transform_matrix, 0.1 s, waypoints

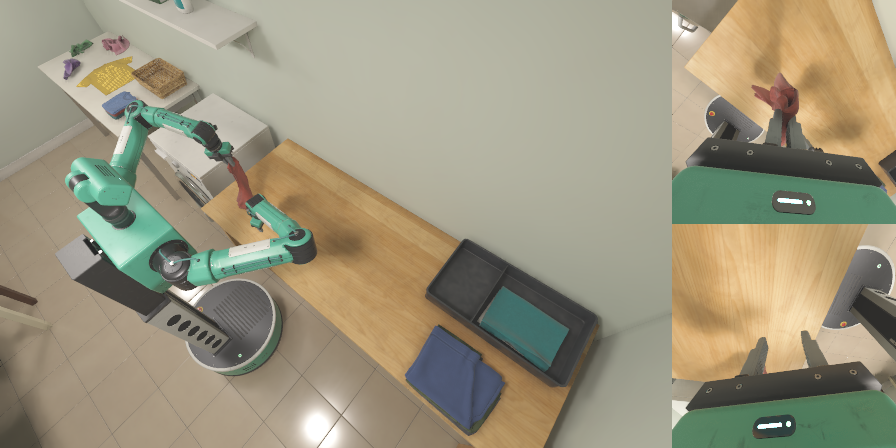R 446 -107 159, 0 21 -98, -94 -35 -7, 49. L 520 118 370, 18 -5 -98, 60 -78 15, 8. Base. Camera 143 -981 1415, 35 41 -84, 66 -75 -8
right matrix: 0.353 -0.936 0.000 0.446 -0.915 -0.345 0.207 -0.107 -0.194 -0.073 -0.978 0.159; gripper: 0.049
left matrix: 0.779 0.601 0.181 0.520 0.618 -0.784 -0.054 0.118 0.110 0.154 -0.982 0.370; gripper: 0.008
base: 0.000 0.000 0.000

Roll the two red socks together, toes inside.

right matrix: 0.355 -0.935 -0.002 0.445 -0.915 -0.348 0.202 -0.107 -0.190 -0.070 -0.979 0.159
left matrix: 0.665 0.714 0.222 0.534 0.741 -0.667 -0.075 0.097 0.094 0.214 -0.972 0.415
